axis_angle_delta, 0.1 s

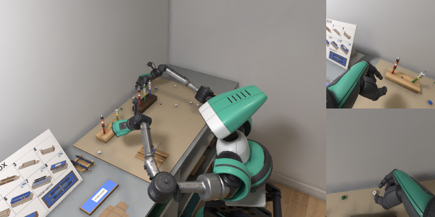R 735 -489 81, 31 62 -72, 81 -57 -13, 11, tips 15 28 124, 15 65 126, 6 43 74, -10 40 66, -22 39 59. L 653 20 163, 28 -59 -76, -89 -46 3, 12, tips 15 -28 125, 15 -65 126, 6 -44 74, -10 -40 66, -22 -39 59. Base. Camera 158 1044 1092, 21 -78 -58, -97 -26 1

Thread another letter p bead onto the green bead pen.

right position: 0.0 -0.2 -2.3; rotation: 0.57 0.15 -0.81 0.8; gripper: 1.1; thumb: 0.0 0.1 0.0; index: 0.0 0.0 0.0; middle: 0.0 0.0 0.0; ring: 0.0 0.0 0.0; little: 0.0 0.0 0.0
left position: 0.0 0.0 0.0; gripper: 1.2; thumb: 0.0 0.0 0.0; index: 0.0 0.0 0.0; middle: 0.0 0.0 0.0; ring: 0.0 0.0 0.0; little: 0.0 0.0 0.0
base: 0.0 0.0 0.0
